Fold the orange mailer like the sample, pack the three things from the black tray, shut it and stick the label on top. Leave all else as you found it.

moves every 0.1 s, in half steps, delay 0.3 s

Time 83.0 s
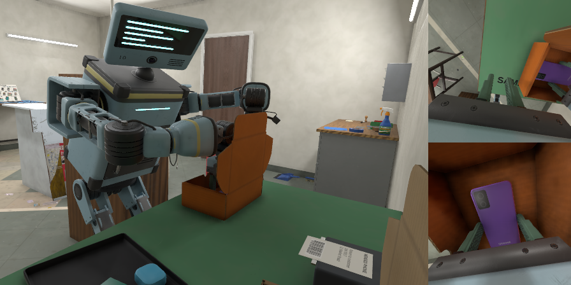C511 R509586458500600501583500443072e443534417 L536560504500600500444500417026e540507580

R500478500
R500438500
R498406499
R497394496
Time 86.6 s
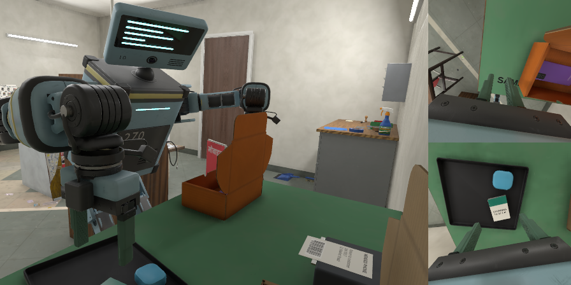C511 R459565344500600500590500456083e399519392 L536560504500600500444500417026e540507580

R499564502
R499548502
R500526500
hold
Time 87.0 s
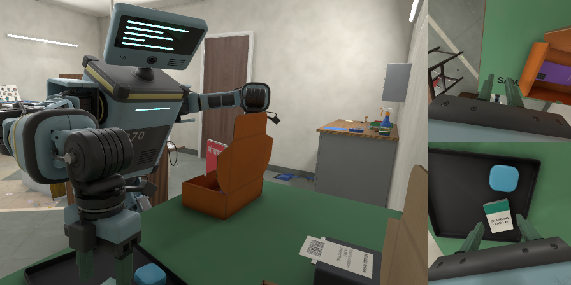C511 R459581344500600500590500456069e398526392 L536560504500600500444500417026e540507580

R500500500
hold
R500500500500500500497
hold
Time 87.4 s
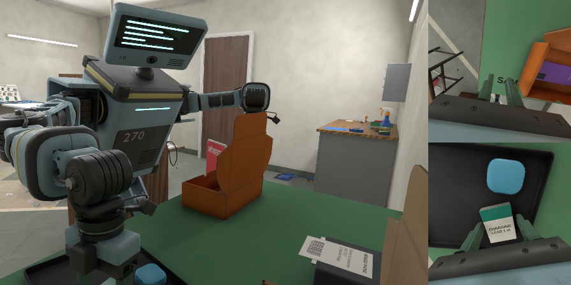C511 R458586344500600500590500456069e398527392 L536560504500600500444500417026e540507580

R500500500500500500497
hold
R500500500500500500497
hold
R500500500500500500497
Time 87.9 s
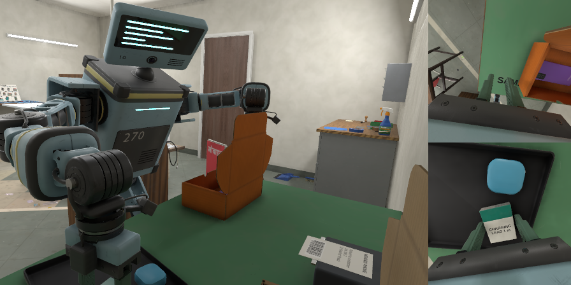C511 R459586344500600500590500456064e398528392 L536560504500600500444500417026e540507580

hold
R500500500500500500497
hold
R500500500500500500497
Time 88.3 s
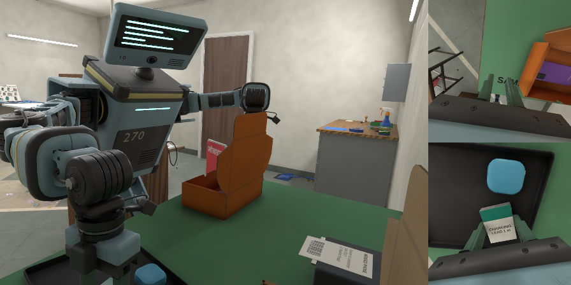C511 R459586344500600500590500456058e398528392 L536560504500600500444500417026e540507580

hold
R500494500
R500470500500500500497
R500442500
R502416505
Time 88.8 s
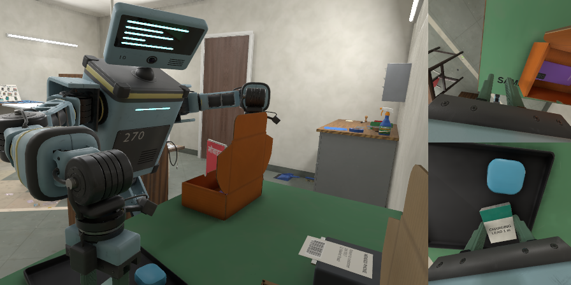C511 R458585344500600500590500456055e398527392 L536560504500600500444500417026e540507580

R503406515500502500500
R507412542
R510432569500502500500e471474496
R515462590502504501500e470488497
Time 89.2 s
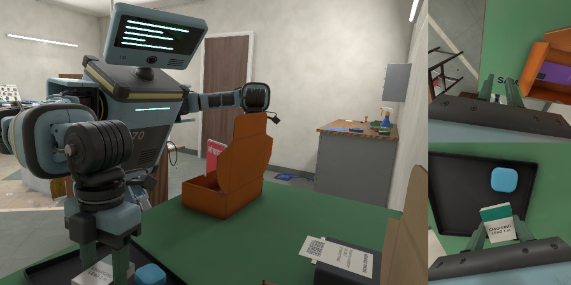C511 R459569345500600500589500455055e397521391 L536560504500600500444500417026e540507580

R516486602502504501500e474498497
R517498607e480506499
R516502609502502501500e489504499
R518504610502504501500e500504500
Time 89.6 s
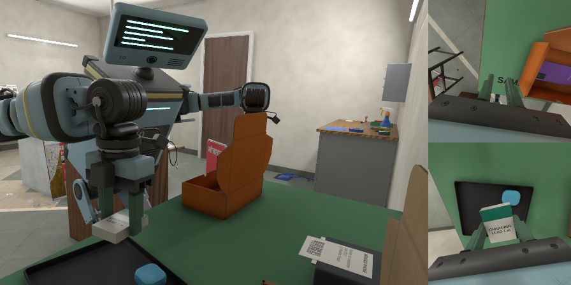C511 R462559364500600500588500453055e391518391 L536560504500600500444500417026e540507580

R522502607503504499500e513504500
R529502606e524502502
R533504607502504501500
R541500601
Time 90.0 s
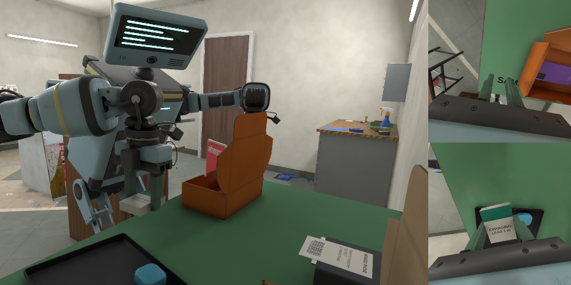C511 R467559390500600500587500451055e390519390 L536560504500600500444500417026e540507580

R544502599500502500500
R551504595501502498500
R555504591503504499500e577496521
R560502591502504501500
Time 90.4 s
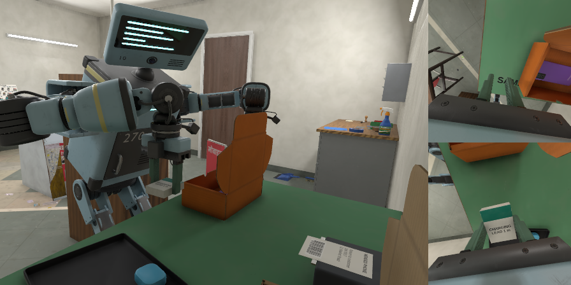C511 R476559412500600499586500449055e401520392 L536560504500600500444500417026e540508580

R563502590
R564502589500502500500
R563502586500504500500
R563502586e576494548
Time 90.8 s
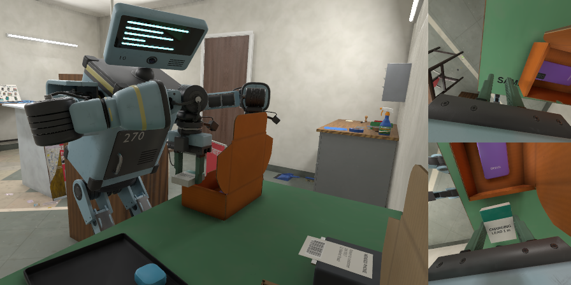C511 R489560432499600500585500447055e418519398 L536560504500600500444500417026e540508580

R563504586501502498500e572492552
R562502583501502498500
R558502581501504498500
R551504573
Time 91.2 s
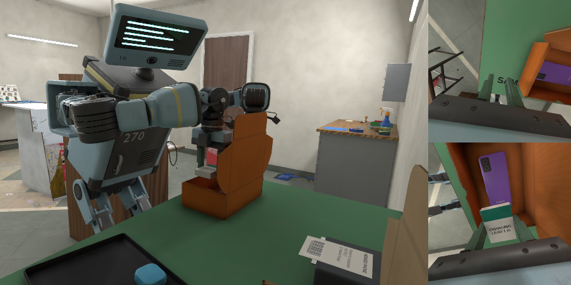C511 R501561449499600500584501446055e436518409 L536560504500600500444500417026e540508580

R545502560500502500500
R525500534
hold
hold
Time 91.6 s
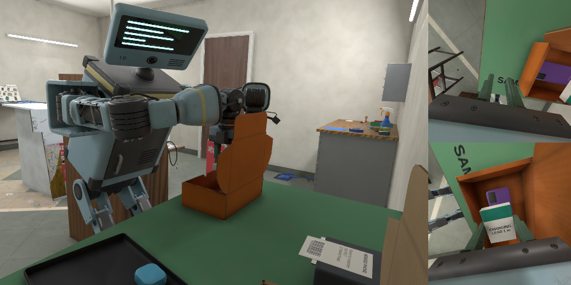C511 R513561466499600500583501444055e449518422 L536560504500600500444500417026e540508580

hold
R502540501
R501578503e498538499
R499588502e496540498
